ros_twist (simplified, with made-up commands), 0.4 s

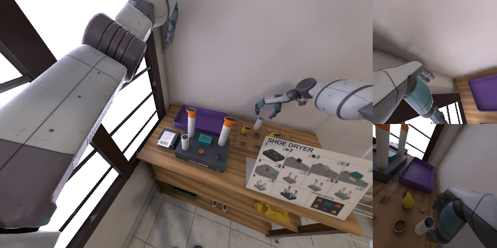R 739 -565 152, 0 0 -100, 63 78 0, 61, tips 21 17 153, 33 98 155, 9 99 155. L 925 46 549, -26 23 -94, -96 -4 26, 119, tips 21 14 152, 30 -130 154, 6 -130 154. Base. Camera 134 -5 711, 69 -3 -72, -5 -100 0

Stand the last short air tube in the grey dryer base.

right_twist: {linear: {x: 0.002, y: -0.003, z: -0.016}, angular: {x: -0.01, y: 0.00, z: 0.00}}
right_gripper: {position: 0.061}
right_thumb: {thumb_x: 0.000, thumb_y: 0.000, thumb_z: 0.000}
right_index: {index_x: 0.000, index_y: 0.000, index_z: 0.000}
right_middle: {middle_x: 0.000, middle_y: 0.000, middle_z: 0.000}
left_twist: {linear: {x: 0.000, y: 0.000, z: 0.000}, angular: {x: 0.00, y: 0.00, z: 0.00}}
left_gripper: {position: 0.119}
left_thumb: {thumb_x: 0.000, thumb_y: 0.000, thumb_z: 0.000}
left_index: {index_x: 0.000, index_y: 0.000, index_z: 0.000}
left_middle: {middle_x: 0.000, middle_y: 0.000, middle_z: 0.000}
cmd_vel: {linear: {x: 0.000, y: 0.000}, angular: {z: 0.000}}
